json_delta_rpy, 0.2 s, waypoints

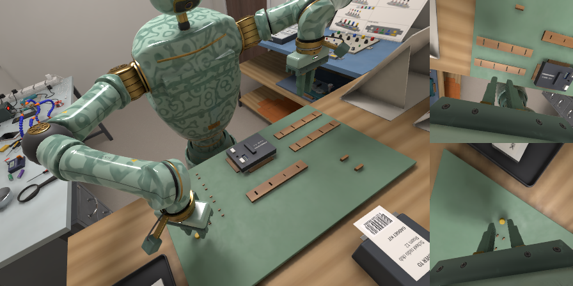R 568 -264 49, -1 0 -100, -71 -70 1, 27. L 427 217 164, 1 -1 -100, -1 -100 1, 20. Base. Camera 822 -239 533, -69 23 -68, 48 86 -20

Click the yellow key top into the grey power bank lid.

{"right": {"position": {"x": 0.1, "y": 0.1, "z": 0.2}, "rotation": {"roll": -0.1, "pitch": -0.2, "yaw": 0.2}}, "left": {"position": {"x": 3.5, "y": 42.9, "z": 10.5}, "rotation": {"roll": 0.7, "pitch": 0.1, "yaw": 0.7}}, "base": {"forward": 0.3, "left": -0.1, "turn_left": 0.0}}
